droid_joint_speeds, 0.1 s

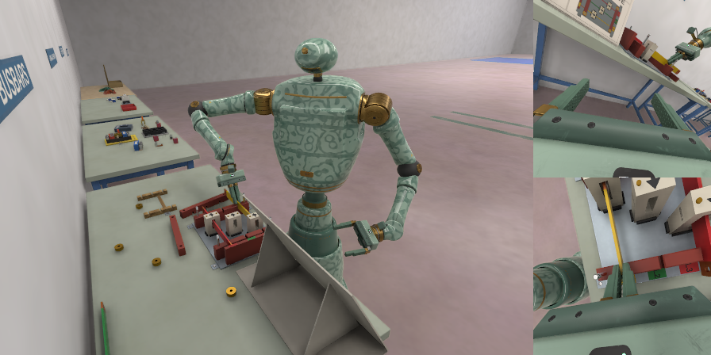R joints 83 71 -113 128 -134 47 -1, 363 -231 920, 25 37 -89, 82 -57 0, 5. L joints -18 31 -11 87 -55 59 -124, 327 206 826, 58 -81 -7, -76 -57 33, 110. Torso joints 388. Base. Camera 1265 346 1532, -81 -39 -43, -43 90 -2

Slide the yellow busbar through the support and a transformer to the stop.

[-0.06, -0.37, 0.13, -0.14, -0.12, 0.07, 0.28, 1.00, 0.00, 0.00, 0.00, 0.00, 0.00, 0.00, 0.00, 0.00, 0.000, 0.000, 0.000, 0.00]
